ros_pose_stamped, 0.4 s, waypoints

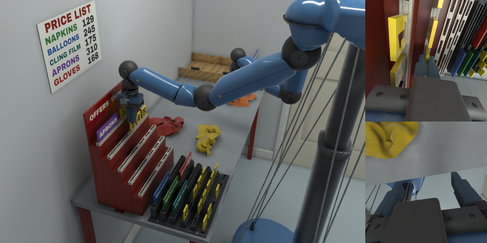R 367 -342 213, 1 0 -100, 0 -100 0, 94. L 681 195 310, 1 1 -100, -100 -1 -1, 5. Base. Camera 66 1286 1097, 28 -79 -54, -94 -34 1
right_pose: {position: {x: 0.3671, y: -0.3420, z: 0.2131}, orientation: {x: -1.000, y: 0.000, z: -0.003, w: 0.000}}
right_gripper: {position: 0.0940}
left_pose: {position: {x: 0.6810, y: 0.1952, z: 0.3099}, orientation: {x: -0.709, y: 0.705, z: -0.001, w: 0.005}}
left_gripper: {position: 0.0050}
base: {forward: 0.0000, left: 0.0000, turn_left: 0.000}

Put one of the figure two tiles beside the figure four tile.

right_pose: {position: {x: 0.3709, y: -0.3420, z: 0.2120}, orientation: {x: -1.000, y: 0.000, z: -0.001, w: 0.000}}
left_pose: {position: {x: 0.6813, y: 0.1920, z: 0.2849}, orientation: {x: -0.709, y: 0.705, z: 0.003, w: -0.001}}
left_gripper: {position: 0.0000}
base: {forward: 0.0000, left: -0.0001, turn_left: 0.000}
